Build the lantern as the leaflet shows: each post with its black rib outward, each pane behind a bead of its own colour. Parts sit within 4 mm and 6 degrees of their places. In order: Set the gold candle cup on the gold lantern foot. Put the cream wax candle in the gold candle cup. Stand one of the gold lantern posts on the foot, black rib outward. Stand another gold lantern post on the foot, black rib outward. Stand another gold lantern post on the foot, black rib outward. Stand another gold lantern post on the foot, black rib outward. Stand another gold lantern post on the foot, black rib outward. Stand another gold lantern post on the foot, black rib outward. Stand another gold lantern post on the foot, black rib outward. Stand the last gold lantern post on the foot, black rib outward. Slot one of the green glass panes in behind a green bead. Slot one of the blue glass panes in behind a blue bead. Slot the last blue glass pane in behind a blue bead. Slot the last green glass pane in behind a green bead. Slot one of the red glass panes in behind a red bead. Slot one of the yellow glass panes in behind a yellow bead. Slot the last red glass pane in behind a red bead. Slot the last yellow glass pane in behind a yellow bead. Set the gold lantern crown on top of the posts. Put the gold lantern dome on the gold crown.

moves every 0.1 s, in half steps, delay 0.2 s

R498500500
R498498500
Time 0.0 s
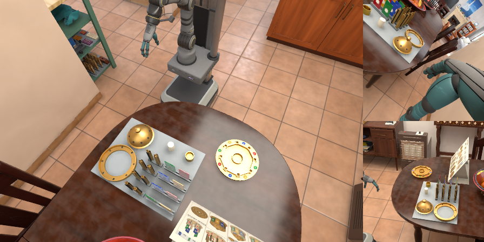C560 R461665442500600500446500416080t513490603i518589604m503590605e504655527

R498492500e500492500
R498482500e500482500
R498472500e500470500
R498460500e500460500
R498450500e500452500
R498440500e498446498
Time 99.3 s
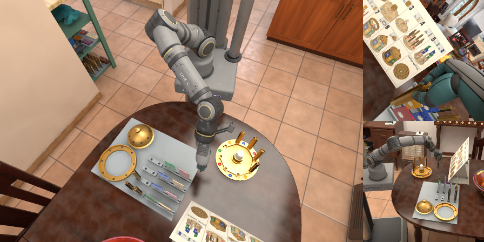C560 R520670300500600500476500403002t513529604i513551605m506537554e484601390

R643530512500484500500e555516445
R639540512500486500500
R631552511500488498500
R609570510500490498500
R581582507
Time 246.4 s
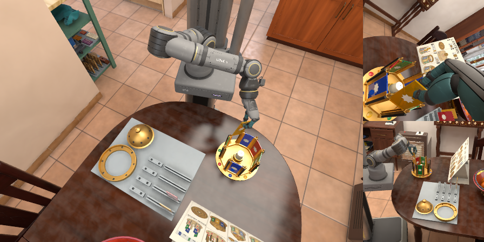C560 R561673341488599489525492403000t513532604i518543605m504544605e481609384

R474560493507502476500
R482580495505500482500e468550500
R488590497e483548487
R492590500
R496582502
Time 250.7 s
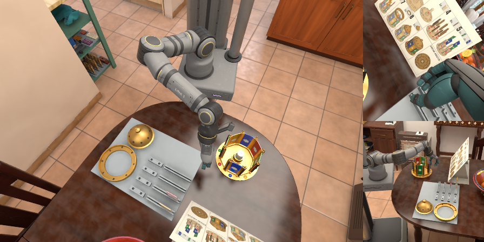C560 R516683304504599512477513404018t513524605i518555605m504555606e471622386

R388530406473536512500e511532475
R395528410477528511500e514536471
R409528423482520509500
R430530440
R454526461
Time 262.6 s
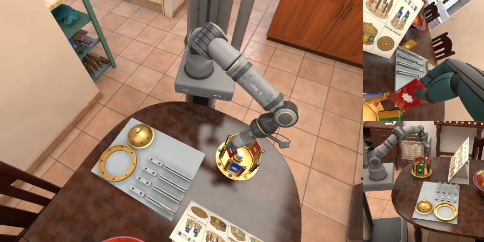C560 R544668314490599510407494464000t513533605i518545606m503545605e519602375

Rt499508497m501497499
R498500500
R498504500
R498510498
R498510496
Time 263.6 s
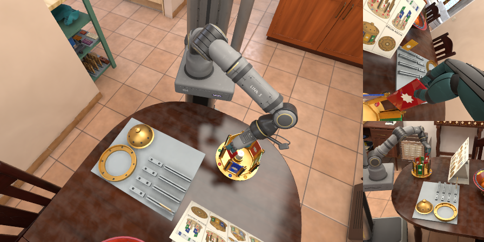C560 R545670313490599510407494464000t512533604i518545606m504545606e520603375

R498514500
R498516500t501508498
R498516500
hold
hold
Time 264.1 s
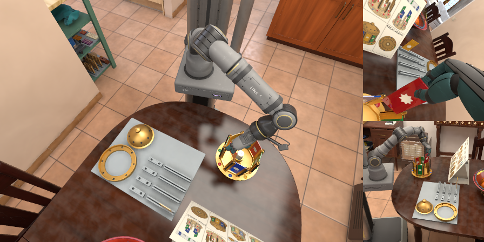C560 R544671313490599510407494464000t512534604i518545606m504545606e520604374

hold
hold
R500492500t503506498i499494498m500495498e494502498
R500482500
R500474500
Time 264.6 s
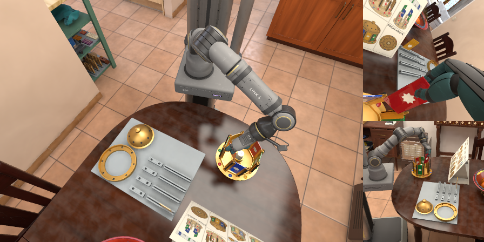C560 R544672313490599510407494464000t511535604i518545606m504545606e520604374

R498470500
R498476500
hold
hold
hold
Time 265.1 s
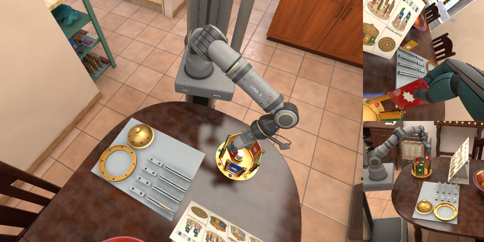C560 R545668313490599510407494464000t512533605i517545606m504544606e520603375

hold
hold
hold
hold
R498502502502500502500
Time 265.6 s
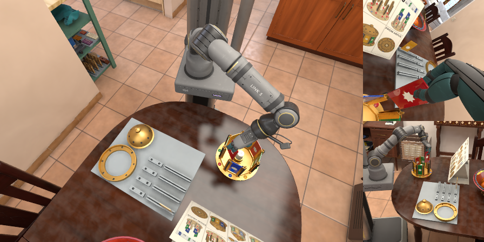C560 R545668313490599510407494464000t512533605i517545606m504544606e520603375

R498506502506500504500
R498508502510498505500
R500510500512498507500
R500510500512498507500
R500512500512498507500
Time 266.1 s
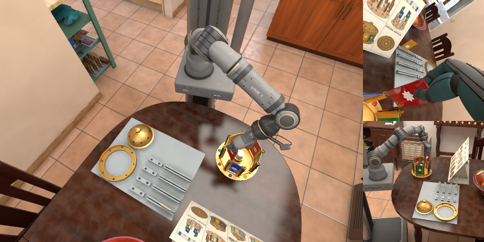C560 R545669313487598514407493463000t512533605i517545606m504544606e521605373

hold
hold
hold
hold
R498504504t502509497i500495498m500498498
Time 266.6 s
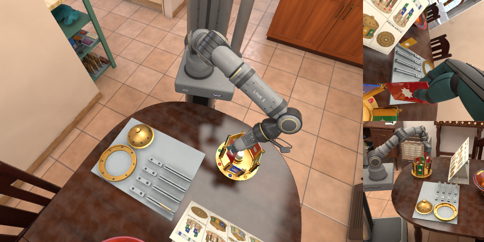C560 R545670313484597519408492462000t512533605i517545606m504544606e523607372

R498502508
R499500512
R499496512
R499490512
R499484510
R498476508
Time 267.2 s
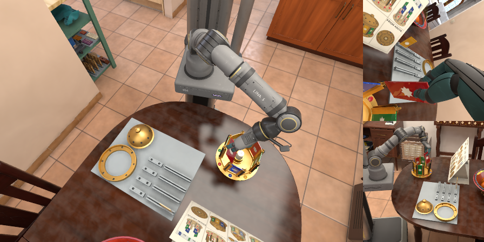C560 R545670315484597519408492462000t513533605i517545606m504545605e522605373

R498472504
R498476502
hold
hold
hold
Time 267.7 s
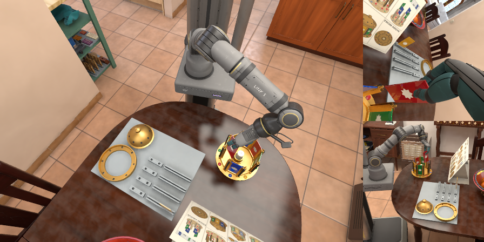C560 R545666316484597519408493462000t513533605i517545606m504545605e522604374

hold
R494502506496502496500
R489504513492502492500
R485506519487504489500
R485506519487504487500
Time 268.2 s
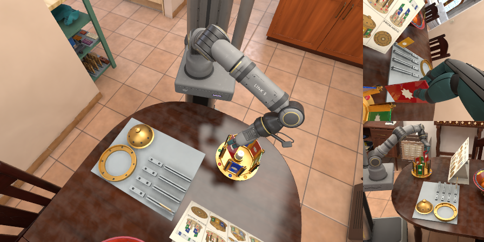C560 R545665317485597519408493462000t513533605i517545606m504545605e521602375

R489510515
R492516508
R496520504
R496520502
R498514500
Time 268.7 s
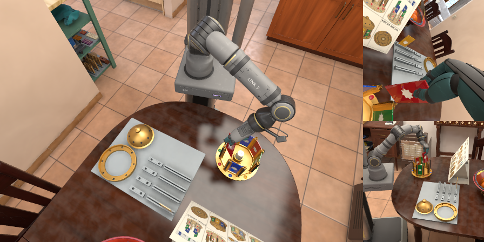C560 R543668319491599513407496464000t513533605i517545606m504545605e517599378

R498508500
Re494504496
hold
hold
hold
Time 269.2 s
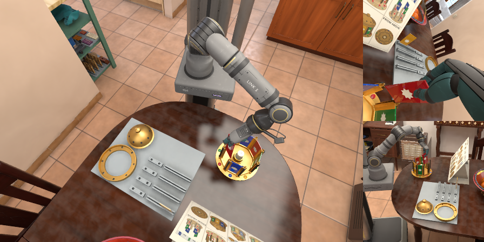C560 R543670319491599513407496464000t513533605i517545606m504545605e517600377

hold
hold
Rt500508498m500498500
R498500498
R498504498
R498506498
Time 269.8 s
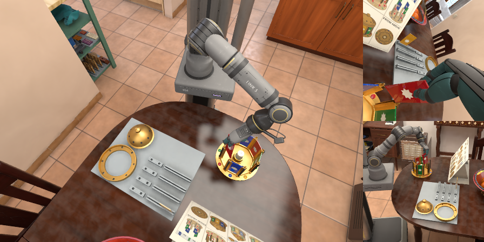C560 R543670319491599513407496464000t513533605i517545606m504545606e517600377

R498508502
hold
hold
hold
hold
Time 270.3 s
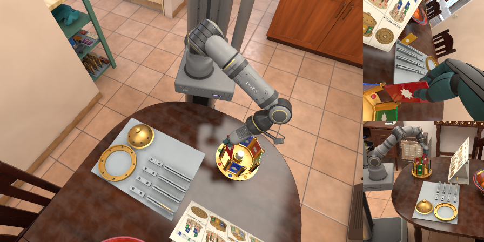C560 R543671319491599513407496464000t512533605i517545606m503545606e517600377

R494500506498504500500
R493502510498508500500
R493506510
R494508508500506500500
R496512502
R498514500
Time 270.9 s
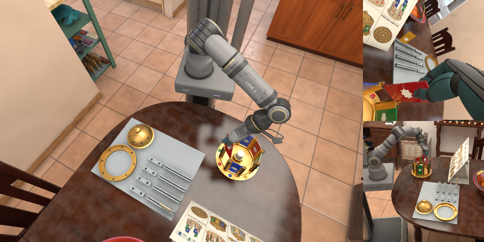C560 R542672321491599512406496467000t512533605i517545606m503545606e516600377

hold
hold
hold
hold
R500504492508502502500
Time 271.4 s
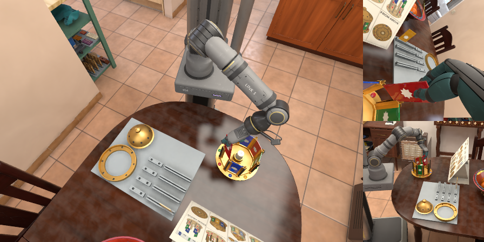C560 R542674321492599513405496468000t512533605i517545606m503545606e517601376

R503510486516502505500
R507516478524502507500
R509522475527502508500
R507538478524502507500
R505558482520500507500
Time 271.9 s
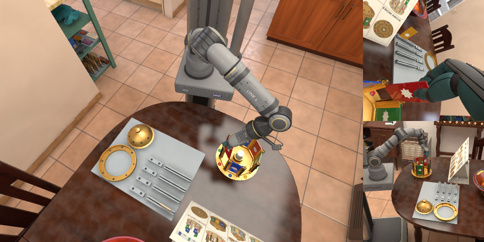C560 R543676318489597523405496469000t512533605i517545606m503545606e520607372

R501580488514500505500
R502590492510500503500e516564473
R500590496
R498582498
R498564500
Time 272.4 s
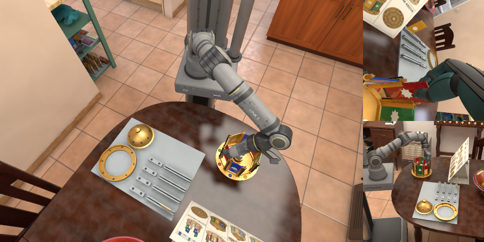C560 R544690316486593533405496469000t512533605i517545606m503545606e525619366

R498546500t502508497m500497498
hold
hold
hold
R498500502
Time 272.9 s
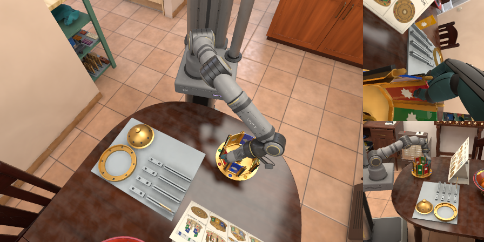C560 R544699316486593533405497469000t513533605i517545606m503545605e526624364

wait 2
Rt501506498i500496498m500498499
Rt500502500i500499500m500499500
Rt500499500i500501500m500501500
Rt500499500i500501500
Rt500498500i500502500m500502500
Rt500498500i500503500m500503500
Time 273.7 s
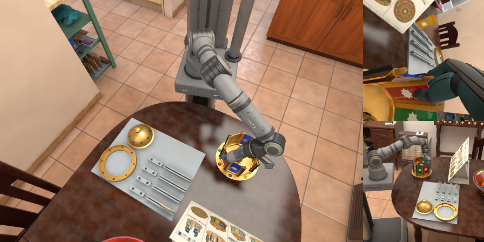C560 R544699316486593533405497469002t513532605i517546606m503546606e526624364

Rt500495500i500506500m500506500
Rt500493500i500508500m500508500
Ri500506500
hold
hold
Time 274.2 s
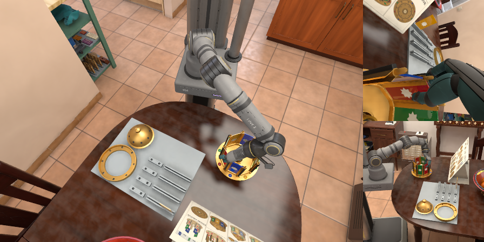C560 R544699316486593533405497469016t512525605i517554606m503554606e526624364

hold
hold
Rt500500499
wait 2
R498496500
R498478500
R498454500
R498422500
R498396500e487452519
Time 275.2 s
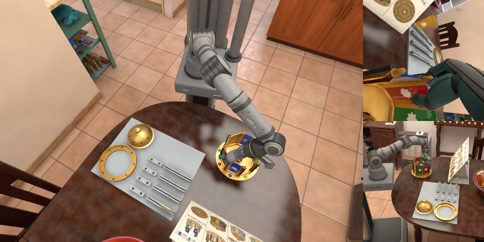C560 R544697316486593533405497469018t512524604i517555606m503555606e526622365

R494378496498496498500e490438527
R483372491496490498500e490428535
R454402471492480496500
R425444448488472497500
R400488430484464495500
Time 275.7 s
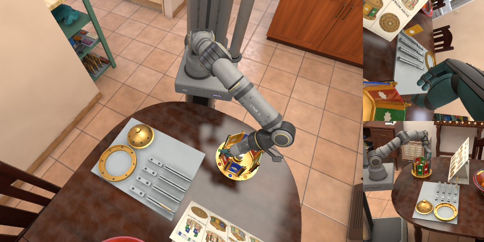C560 R542676314486594530406497465018t512524604i517555606m503555606e524611370

R389514420482460493500
R385528418481458491500
R385532418481456491500e427492512
R383536419481456489500
R385536418481456487500
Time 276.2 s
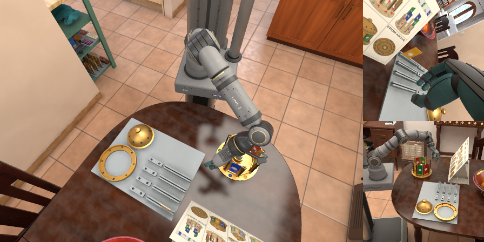C560 R522677299484597516418496443018t512524604i517555606m503555606e512605373

R383538419481456487500
R383538417481456485500
R383538417483456485500
R383536417485458485500
R389534420487464487500e433570490
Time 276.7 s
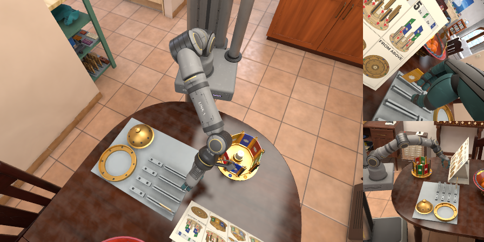C560 R500684283490599501437495422018t512524604i517555606m503555606e498609374

R400532428489474489500e447580485
R421534442492484492500
R442534459
R465526476
hold
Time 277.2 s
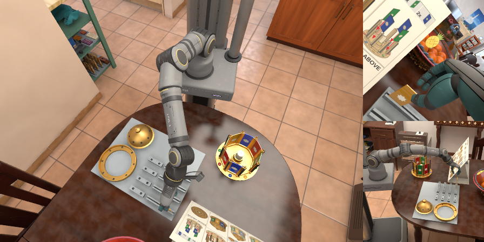C560 R483691270497600495451494413018t512524604i517555606m503555606e489622371

hold
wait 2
R500500500
hold
R500504500i500498499m500499499
R500512500t501508498i500492498m500496498
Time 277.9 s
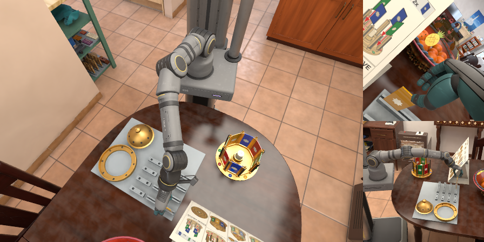C560 R480693268497600494451493413018t512524604i517555606m503555606e489625371

R500526500t500501501i500498500m500497500
R500540500500500502500t501507499i500496499m500498500
R500546500t502517494i500489496m501494498
R500548500t500499500i500502500m501500500
R500536500m500501501
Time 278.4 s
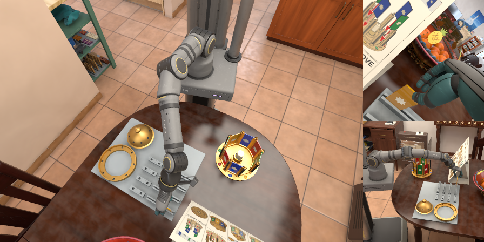C560 R480698268497600494451493413004t513533603i518547604m503551604e490627370

R500528502t499490503i500506502
hold
Rt500498501i500500501m500501500
Ri500499500
Rt500501500
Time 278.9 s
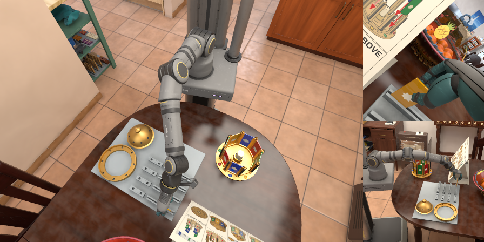C560 R481703268496600494452493413014t513526605i518553606m503552605e490630369

hold
Rt500507500i500494500m500495500
Rt500506500
Rt500506500i500494500m500495500
Rt500506500i500493500m500495500
R500492500t500506500m500495500
R500478500t500503499i500498499m500499500
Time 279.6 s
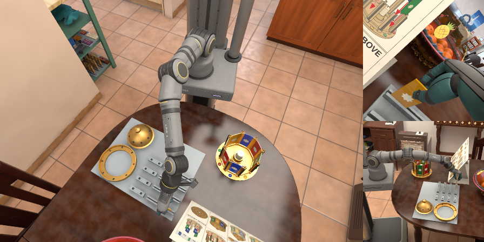C560 R480703268496600494451493413002t513532605i518546606m504547605e490629369

R500460500t501507497i499496498m500499499
R502438502t501509496i499495498m500499498
R517420509500498500500t501510497i499494498m500497498
R539402518500494500500t501509497i500493498e495434526
R568400530502486502500e498422534
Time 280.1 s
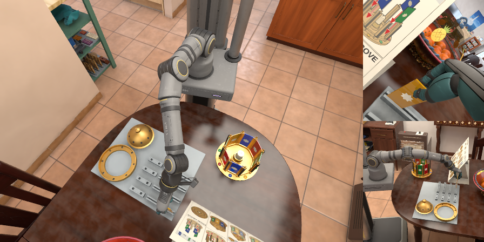C560 R481698268496600494451493413000t513533605i518545606m504546605e490627369

R595408543502476504500e502416540
R615424552504468506500e510418541
R627436557504464506500e516424541
R636444558504460508500e520432539
R638448560502460508500
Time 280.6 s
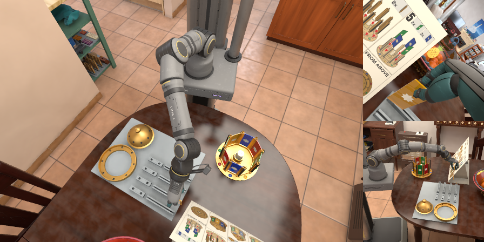C560 R496679275495600494463492408000t513533605i518544606m503546605e491610377

R638450562502458508500
R638450562502458506500
R638450562502458508500
R636450560502460508500e528464526
R636450560502460508500e527470522
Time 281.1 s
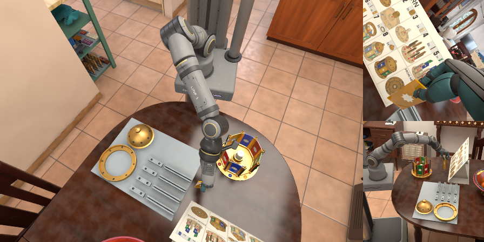C560 R522669286491599493489492401000t513533605i518544606m503546605e496598384

R636450560500460508500e527474518
R638450560500460506500e529476514
R638454562498462506500e533480510
R632470559500468506500
R621498555500478504500
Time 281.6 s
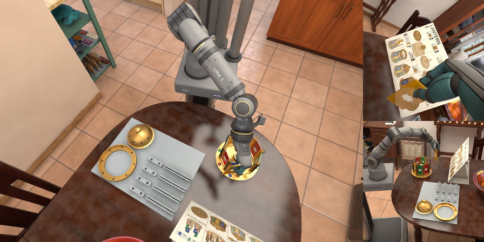C560 R548660297488599491516493402000t513533605i518544606m503546605e502593388

R595526543500488502500
R562546529500494500500
R531546516
hold
hold
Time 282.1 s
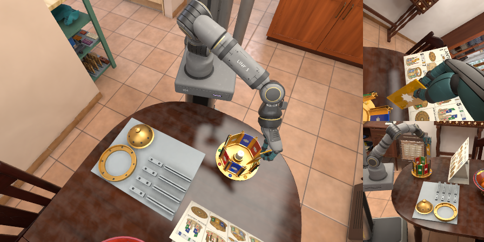C560 R568662306486598489528493404000t513533605i518544606m503546605e509593386

R500504500
hold
hold
hold
R496502498498506498500
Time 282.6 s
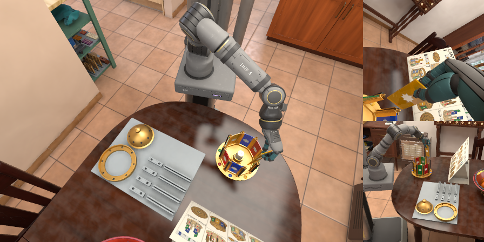C560 R570665307487598489529493404000t513533605i518544606m503546605e510593385

R496504496496512496500
R496510496496512496500
R496514498
R498520500
R498520500
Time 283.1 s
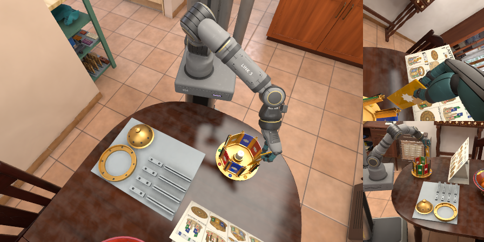C560 R569666306488598488523491403000t513533605i518544606m503546605e511593385

R498516500
R498508500
hold
hold
hold
